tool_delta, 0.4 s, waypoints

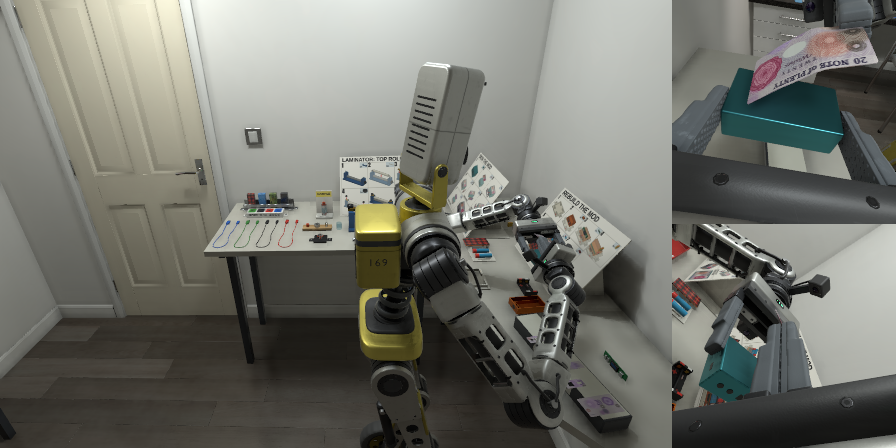R 547 560 948, 18 -8 98, 31 -94 -13, 0. L 588 619 989, -2 29 -96, -99 9 5, 89. Base. Camera 868, -2 45 89, 100 4 0

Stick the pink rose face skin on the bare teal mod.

R490497502505494540501 L500500500500500500490 B500500500
